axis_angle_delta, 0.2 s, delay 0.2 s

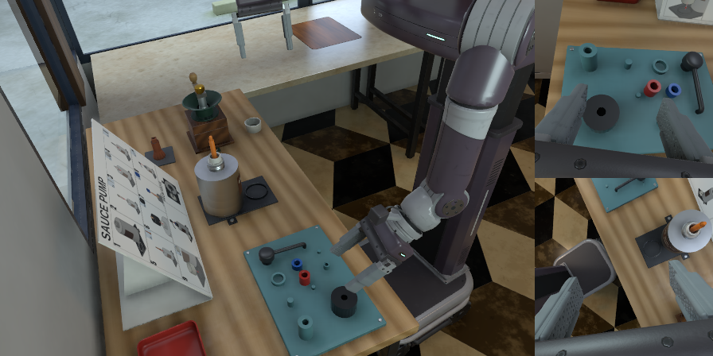R 419 -158 377, 9 36 -93, 93 -37 -5, 94. L 493 251 97, 72 -23 -66, -30 -96 1, 77. Base. Camera 809 615 743, -32 -69 -65, -87 48 -8

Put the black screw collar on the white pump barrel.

right position: 0.0 0.0 0.0
left position: -0.5 2.7 -1.5; rotation: 0.19 0.02 0.98 2.7
base: 0.0 0.0 0.0
